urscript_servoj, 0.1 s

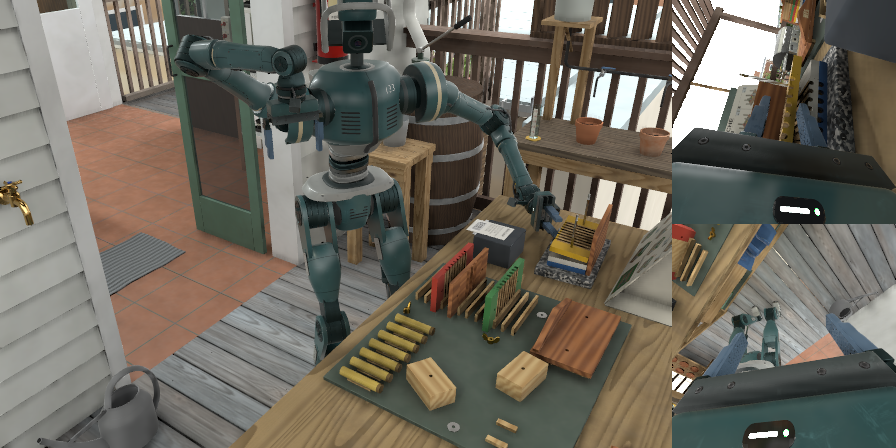R joints -10 128 33 112 -49 92 -143, 351 -300 400, 0 0 -100, 0 -100 0, 110. L joints -20 63 -14 92 -133 -32 -80, 469 421 88, 96 -27 0, 0 0 -100, 38. Torso joints 439. Base. Camera 1640 -691 920, -82 31 -47, 37 93 -3
servoj([-0.1776, 2.2320, 0.5680, 1.9489, -0.8478, 1.5970, -2.5002]) # right
rq_move(0) # right
servoj([-0.3544, 1.0990, -0.2392, 1.6119, -2.3249, -0.5556, -1.4022]) # left
rq_move(167) # left
set_torso([0.439])
set_base([0.000, 0.000, 0.0000])

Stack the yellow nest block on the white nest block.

servoj([-0.5052, 1.1244, -0.1307, 1.6916, -2.2663, -0.5703, -1.4568]) # left
